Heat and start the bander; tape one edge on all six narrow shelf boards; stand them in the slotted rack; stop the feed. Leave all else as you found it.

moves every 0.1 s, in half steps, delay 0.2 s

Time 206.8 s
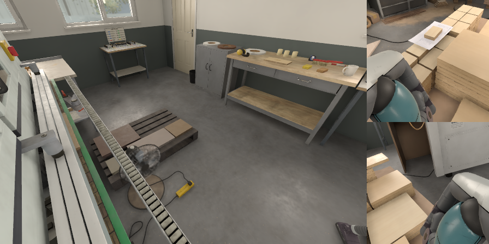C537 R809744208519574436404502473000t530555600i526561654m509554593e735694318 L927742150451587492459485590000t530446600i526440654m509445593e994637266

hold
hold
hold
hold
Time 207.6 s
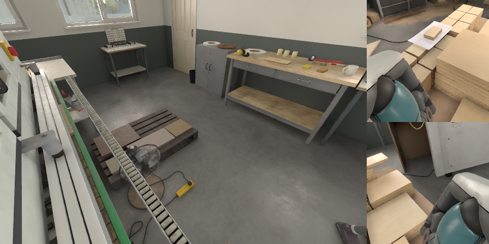C537 R809744208519574436404502473000t530555600i526561654m509554593e735694318 L927742150451587492459485590000t530446600i526440654m509445593e994637266

R497522485500498500500 L488524486500498500500
R491548470500496500500 L477552469500496500500
R484574454e511502482 L468578453
R481586446e519504473 L468590443500500500500
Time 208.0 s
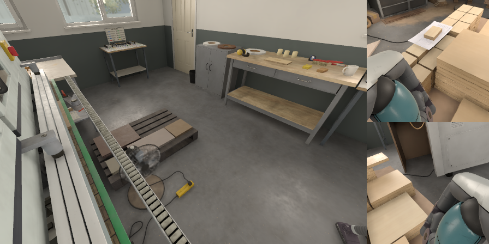C537 R808747206520574436404502473000t530555600i526561654m509554593e736694317 L925745148451587492458485590000t530446600i526440654m509445593e990641264

R480594443e528508469 L464596439
R480594443500502500500e534512470 L464596439
R481592448e538512468 L466594441498502498500
R484588452e542510469 L470592450
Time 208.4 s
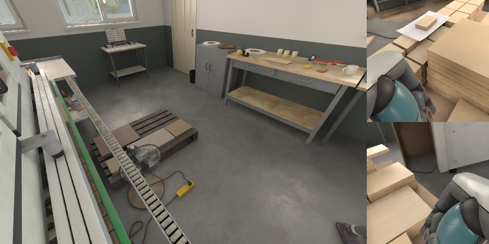C537 R805765195520575436404502472000t530555600i526561654m509554593e742696311 L918763137450586493459484590000t530446600i526440654m509445593e973653252

R492580466500502498500e541510475 L476582463
R498570479e546516492 L484572479
R501560492e549522509 L492564490
R507550497 L492552497
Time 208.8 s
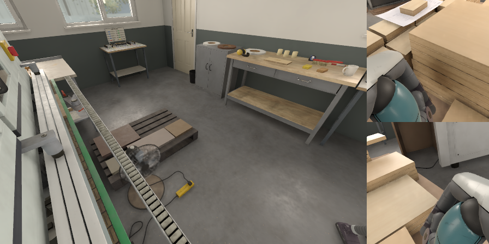C537 R802783186520574436404503473000t530555600i526561654m509554593e750698306 L912781128451587493459484590000t530446600i526440654m509445593e953660242

R515532495 L487532502
R523510488 L478514508
R526498489 L477502512
R523498494 L479500514
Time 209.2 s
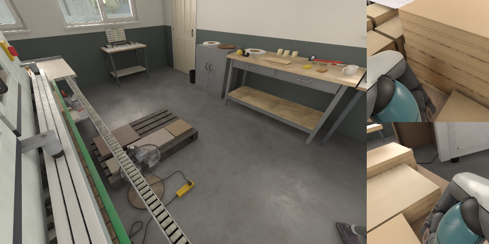C537 R804792185520574436404503473000t530555600i526561654m509554593e758701306 L910790128451587493459485590000t530446600i526440654m509445593e945664241

R528500493 L477502514i500503499e508506510
R532500492 L473504515e505506507
R532502492i501493498 L469506517i501507498e504508511
R532502492 L469508517i502512497e502512513
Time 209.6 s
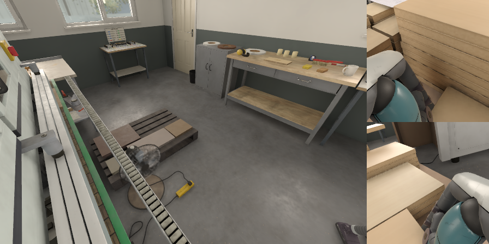C537 R807791184519575436403502474000t530555600i524569656m509554593e761701305 L908789130452587492458486590000t530445600i525433656m509445593e948665243

Ri502486497 L469510515i503515496e497510508
R526502491i503484496 Li503519494e493506503
Ri503480495 Li504522494
Ri504477494 Li504524493
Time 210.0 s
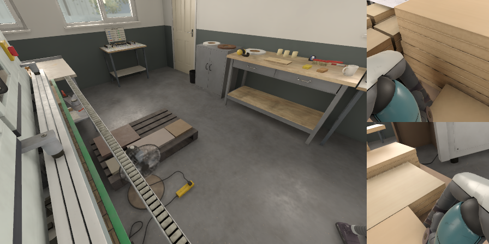C537 R809791184518575436403502475000t530555600i523576658m509554593e762702305 L907788131452587491457486589000t530445600i524426657m509445593e949666245

Ri504475493 Li504525492
Ri504474492 Li505527491
R524494492i505473492 L472502511i504525492
R523476496i505471491 L471482513i504525491
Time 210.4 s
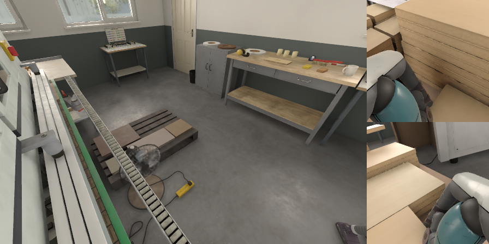C537 R808791184517575436403501475000t530555600i523574657m509554593e762702305 L908789131453588491457486589000t530445600i524429656m509445593e949666245

R525450498i505470490e481496505 L473456513i504526491
R528418501i504469489e470492507 L477426516i505529489
R530398503i504471489e466490508 L476406522i506531488
R530386501i503470488e466490506 L474394522i506532487
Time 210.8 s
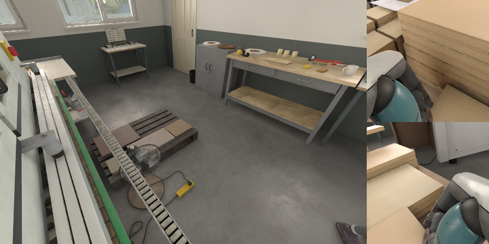C537 R808786185517575437403502476000t530555600i526568656m509554593e757701307 L909783132453588491457486589000t530445600i524429656m509445593e958663248

R523382496496494497500i505470487e465488502 L466390520i506532487
R511382494496492497500i506469486e457484500 L455390522503504507500i506533486
R497396491498490498500e453480500 L442402528503502507500i507535485
R486422489499488496500i506470486e454478498 L433430533501500504500i507536484
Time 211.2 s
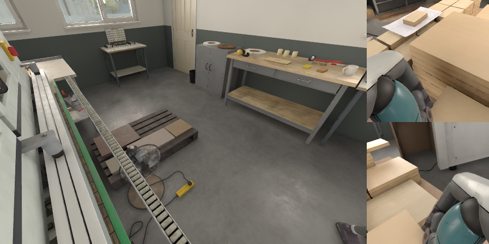C537 R808764187517575436403501475000t530555600i525563655m509554593e748698310 L910761134454588490456487589000t530445600i524431656m509445593e973653253

R480446486499488496500i506469485e456476498 L427454533501500504500i507537483
R480454486496488497500e456476498 L427464531503500507500i507538482
R470450484496488497500e449472499 L419458534503498507500i508539482
R452440485498484498500e430460504 L402448545501494506500i508540481
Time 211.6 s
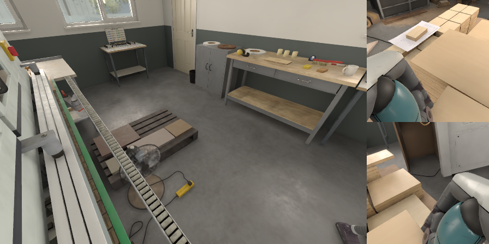C537 R800750187520575438404502471000t530555600i525562654m509554593e736693311 L904747138454588488452487587000t530445600i524432656m509445593e977650255

R444438484499484496500i507469484e424450504 L393444550501494506500
R458446486499484496500i507468484 L402454545501496504500i507537482
R484464487i507467483 L421472532501500504500i507536482
R510482490 L441490524
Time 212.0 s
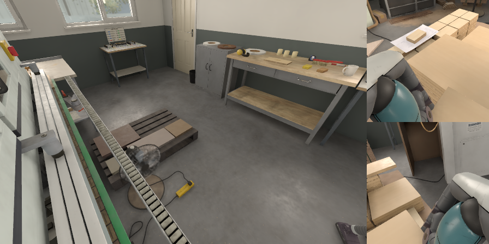C537 R785739186524575439407501464000t530555600i525563655m509554593e721683314 L893736144455588485446486583000t530445600i525436655m509445593e978651256

Ri507466482 Li507536481
Li507537481
Ri508465481
Ri508465481 L459502513
